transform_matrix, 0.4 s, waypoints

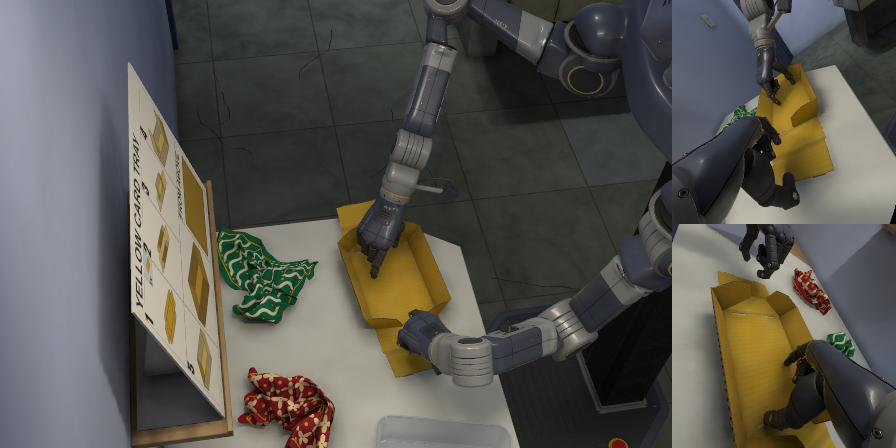R 484 -58 15, 1 1 -100, 62 78 1, 51, tips 15 0 124, 15 90 125, 6 43 74, -10 40 66, -21 39 59. L 456 175 43, 4 -13 -99, -30 94 -14, 29, tips 16 -17 107, 16 -77 108, 6 -44 74, -10 -40 66, -22 -39 60. Base. Camera 765 977 1484, -11 -61 -79, -99 16 1
right matrix: -0.783 0.622 0.006 0.484 0.622 0.783 0.006 -0.058 -0.001 0.008 -1.000 0.015; gripper: 0.051; thumb: 0.015 0.000 0.124; index: 0.015 0.090 0.125; middle: 0.006 0.043 0.074; ring: -0.010 0.040 0.066; little: -0.021 0.039 0.059
left matrix: -0.953 -0.301 0.042 0.456 -0.304 0.943 -0.133 0.175 0.001 -0.139 -0.990 0.043; gripper: 0.029; thumb: 0.016 -0.017 0.107; index: 0.016 -0.077 0.108; middle: 0.006 -0.044 0.074; ring: -0.010 -0.040 0.066; little: -0.022 -0.039 0.060
base: 0.000 0.000 0.000

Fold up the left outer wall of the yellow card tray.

right matrix: -0.780 0.625 0.008 0.484 0.625 0.780 0.014 -0.063 0.002 0.016 -1.000 -0.006; gripper: 0.036; thumb: 0.020 0.025 0.124; index: 0.016 0.082 0.125
left matrix: -0.956 -0.291 0.037 0.457 -0.294 0.947 -0.133 0.179 0.004 -0.138 -0.990 0.040; index: 0.016 -0.078 0.108; little: -0.021 -0.040 0.060
